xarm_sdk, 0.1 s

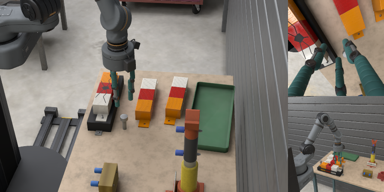R 500 -122 98, 0 0 -100, 96 27 0, 46. Base. Camera 771 -1343 1084, -12 78 -62, 99 14 -2
arm.set_servo_cartesian([499.6, -121.5, 97.6, 179.8, -0.1, 105.6])
arm.set_gripper_position(308)
base.move(0.0, 0.0, 0.0)

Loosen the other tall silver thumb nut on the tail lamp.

arm.set_servo_cartesian([485.9, -78.3, 107.7, 180.3, -0.3, 81.8])
base.move(0.0, -0.2, 0.0)
